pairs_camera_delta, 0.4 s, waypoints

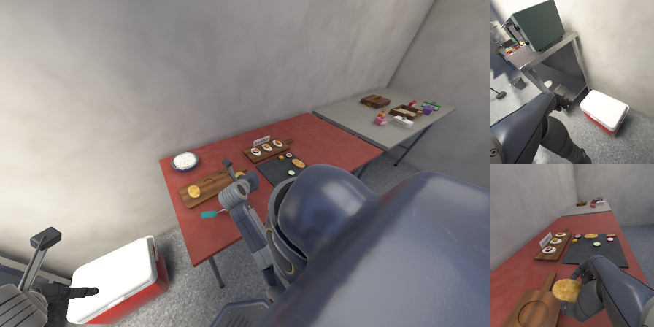R -12 63 724, -34 8 94, 88 -32 35, 28, tips 15 17 124, 15 74 125, 6 46 63, -10 43 56, -22 42 51. L -394 284 355, -1 52 86, 100 -6 5, 96, tips 15 12 123, 21 -106 124, 4 -106 125, -13 -107 122, -28 -104 102. Base. Head -51 43. Camera 623, 0 -73 -68

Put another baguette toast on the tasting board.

R: position x=-125 y=+32 z=-1 rotation rx=+0.1 ry=-5.3 rz=-5.0 grip=-16 thumb thumb_x=+1 thumb_y=+11 thumb_z=-1 index index_x=+1 index_y=-11 index_z=-2 middle middle_x=+0 middle_y=+0 middle_z=+0 ring ring_x=+0 ring_y=+0 ring_z=+0 little little_x=+0 little_y=+0 little_z=+0 | L: position x=+0 y=+0 z=+0 | base forward=+0 left=+0 turn_left=+0.0
